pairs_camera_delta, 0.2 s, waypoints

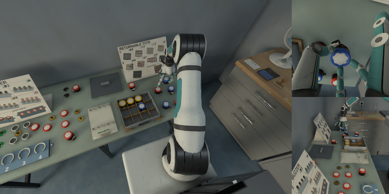R 165 -149 1059, 1 56 83, 93 31 -21, 51, tips 0 -33 147, 106 -34 135, 20 27 146, -20 27 147, -109 -35 133. Base. Camera 1687, 0 -58 -82

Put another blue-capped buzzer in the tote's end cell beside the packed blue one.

position x=-32 y=+37 z=-26 rotation rx=+0.2 ry=-19.5 rz=-28.6 grip=-15 thumb thumb_x=+0 thumb_y=+3 thumb_z=+0 index index_x=+0 index_y=+0 index_z=+0 middle middle_x=-2 middle_y=-2 middle_z=+0 ring ring_x=+2 ring_y=-3 ring_z=+0 little little_x=-1 little_y=+0 little_z=+0 | base forward=+0 left=+0 turn_left=+0.0
